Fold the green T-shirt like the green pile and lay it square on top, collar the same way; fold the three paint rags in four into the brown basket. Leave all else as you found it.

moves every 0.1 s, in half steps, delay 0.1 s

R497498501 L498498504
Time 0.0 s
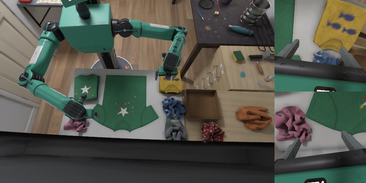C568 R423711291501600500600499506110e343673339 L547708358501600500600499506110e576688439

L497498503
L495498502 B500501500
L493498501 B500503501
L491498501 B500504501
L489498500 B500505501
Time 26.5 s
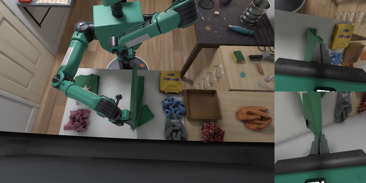C568 R490693279550585481587451507003e389676338 L493693378545589505589455493003e553605387

R460532503505500504500 L462534504
R462534504506500502500 L462534504501500503500
R462536504506502502500 L462536504501500503500
R462534504506502502500 L462536504e455518477
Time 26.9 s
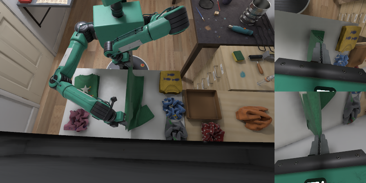C568 R481701279548586483588452505003e382680339 L485700379544589507590456492003e544609381

R464536505506500502500 L464536505502500501500e455518477
R464536505505500504500 L464536505e458522476
R464536505505500504500 L464538505501500503500e460524477
R464538503505500504500 L465538505503500503500e461526480
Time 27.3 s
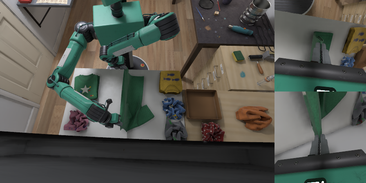C568 R473709279546588486589454503003e376684341 L476709379544590508590457492003e534612377

R466538503506500502500 L466538503
R466538503506500502500 L466538503
R464538503506502502500 L466538503502500501500
R465536505505502504500 L465538505
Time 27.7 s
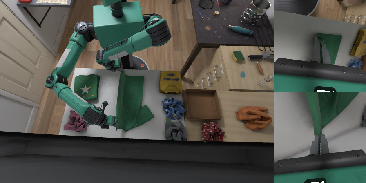C568 R465718279544589490590456501003e371688343 L469717379543590510590458491003e525618373

R465536505505500504500 L465538505501500503500
R464536503505500504500 L464536505
R462536502506500502500 L464536503501500503500
R462536504506500502500 L462536502
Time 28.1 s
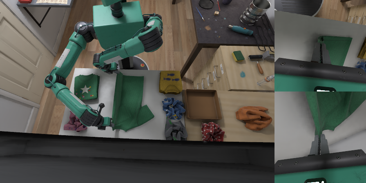C568 R457726280542591493591458499003e366691345 L461726380542590511591459491003e516624369

R462534504505502504500 L462536504501500503500e468544483
R462532504505502504500 L461534506501500503500e476558475
R462532504506500502500 L462534504501500503500e482568471
R462530504504500502500 L462532504501500503500e483568473
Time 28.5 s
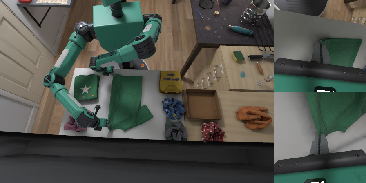C568 R449734280540592497592460497003e362694348 L452733380541591512591460491003e509633366

R468524504504500502500 L470524505e489556480
R479516504 L479516504e493542486
R490506503 L490508503
R497500501499500502500
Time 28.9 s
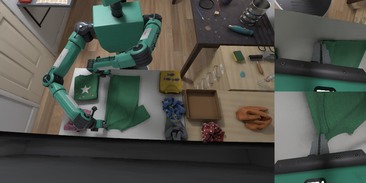C568 R442739281540592499592460497003e358696350 L446739380540591513592461491003e506645361

hold
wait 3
R504498502 L504498502
L506498500
R504498502
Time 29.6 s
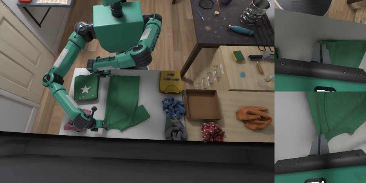C568 R442739280539592499592461497003e358696350 L446739380540591512592461491003e505646361

hold
L501500503
hold
R501496503500500500515 L501500503499500502515
R502496501500500500509 L501498503499500502509
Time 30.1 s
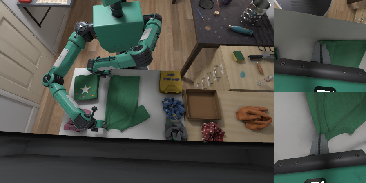C568 R443739280539592499592461497003e359696350 L446739380540591512592461491003e506646361

R502496501500500500516 L502496501500500500510
R501494503 L502494501
R501492503 L501494503
hold
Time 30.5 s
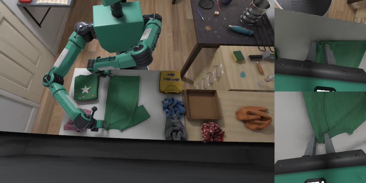C568 R443739280539592499592461497022e359696350 L446738380540591512592461491022e506645361

R499490502 L499492502
R495482502 L496482500
R490470503 L490470498
R486456503 L484456496
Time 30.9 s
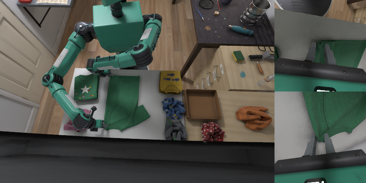C568 R442737280539592499592461497022e358695350 L446736380540591512592461491022e506645361

R486456503 L486458497
R492474503 L494476500
hold
hold
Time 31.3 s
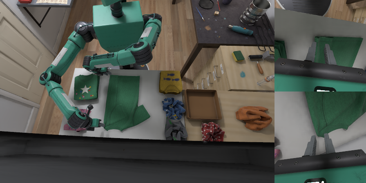C568 R439729281539592499592461497022e356692351 L443729379540591512592461491022e506642363

hold
R513484510500500506505 L512486503498500506505
R525470519499500513514 L524472504497498514514
R541460526501502520500 L539464505494496521500e576466499
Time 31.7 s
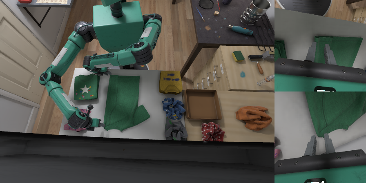C568 R440729281538593499593462497026e357691350 L444728379539591512592462491022e507641362

R554462531501502524500 L550464505493496523500e590464502
R567476532501500520500 L557476504494498519500e592476503
R574490530501500513500 L561492503497500514500e586490501
R577500529502500512500 L564500502498500510500e581494503
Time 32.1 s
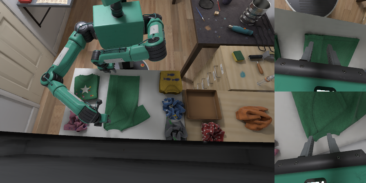C568 R451722287524597499597476496036e366685345 L454722380524597508597477494036e525634363

R579498528500500511500 L564500502496500509500
R581500529498500510500 L564500502496498509500
R581500529501500509500 L562502502496498509500
R580502526501500509500 L560504501496500509500
